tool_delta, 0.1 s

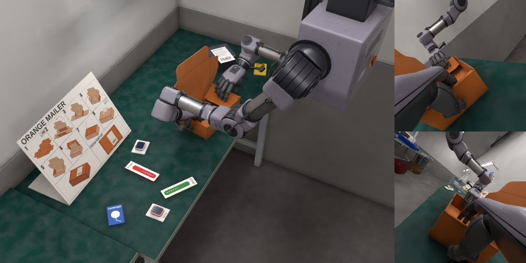R 137 1283 1487, -25 92 -30, -58 -39 -72, 60, tips 15 10 124, 24 85 125, 5 84 125, -14 84 122, -36 83 109. L -15 1297 1314, 15 98 15, -72 21 -67, 4, tips 16 -40 123, 22 -59 124, 5 -57 124, -12 -56 122, -30 -55 109. Base. Camera 2112, 0 71 70, 100 0 0

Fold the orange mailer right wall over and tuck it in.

R499499505509497498495t500501500i500498500m500499500r500499500l500501500 L503501506500500499496t502478490i499516494m500508496r500503499l502502499 B500500500
